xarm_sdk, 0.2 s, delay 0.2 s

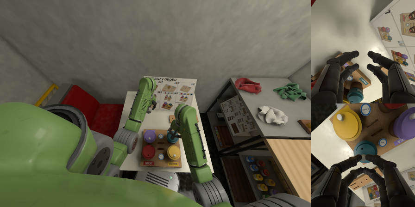R 359 -25 167, 1 0 -100, 24 97 0, 7, tips 18 -10 147, 18 13 147, -18 5 145, -18 -6 145. L 481 203 155, 0 0 -100, 92 -39 0, 19, tips 19 18 147, 18 -18 147, -18 -18 147, -18 18 147. Base. Camera 100 24 818, 55 19 -82, 33 -95 0
right.set_servo_cartesian([358.9, -25.2, 166.7, 179.8, 0.6, 166.0])
right.set_gripper_position(44)
right.move_thumb(18.4, -9.9, 146.9)
right.move_index(18.4, 12.7, 147.1)
right.move_middle(-18.4, 4.7, 145.4)
right.move_ring(-18.4, -6.0, 145.5)
left.set_servo_cartesian([481.1, 203.1, 154.6, 180.0, 0.1, 67.2])
left.set_gripper_position(131)
left.move_thumb(18.6, 17.8, 146.7)
left.move_index(18.4, -17.6, 146.6)
left.move_middle(-18.4, -17.6, 146.8)
left.move_ring(-18.4, 17.8, 146.6)
base.move(0.0, 0.0, 0.0)

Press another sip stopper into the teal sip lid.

right.set_servo_cartesian([351.4, -23.7, 169.0, 180.1, -0.1, 166.0])
right.set_gripper_position(0)
right.move_thumb(18.4, 4.8, 139.9)
right.move_index(18.4, -9.2, 137.1)
right.move_middle(-18.4, -12.1, 136.5)
right.move_ring(-18.4, 10.7, 137.3)
left.set_servo_cartesian([481.9, 203.1, 154.2, 180.0, 0.0, 67.2])
left.move_thumb(18.6, 17.7, 146.7)
left.move_index(18.4, -17.2, 146.6)
left.move_middle(-18.4, -17.9, 146.9)
left.move_ring(-18.4, 17.4, 146.7)
base.move(0.1, 0.0, 0.0)
